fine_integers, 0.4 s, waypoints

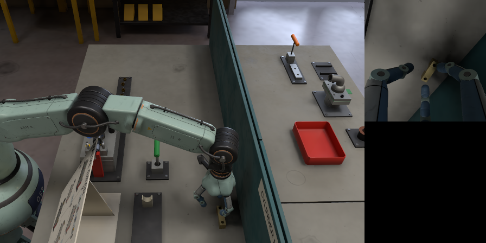R 658 -154 70, 0 0 -100, 100 0 0, 53, tips 0 -34 146, 29 17 147, -30 17 146. Base. Camera 497 -764 977, 6 73 -68, 100 -6 3
65842,-15404,6978,22200,22217,40,5259,0,-3416,14649,2932,1711,14669,-3012,1738,14641,0,0,0

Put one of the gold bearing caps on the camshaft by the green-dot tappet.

65836,-15304,6998,22194,22210,24,5266,0,-3366,14648,2902,1701,14662,-2978,1726,14633,-1,-634,0
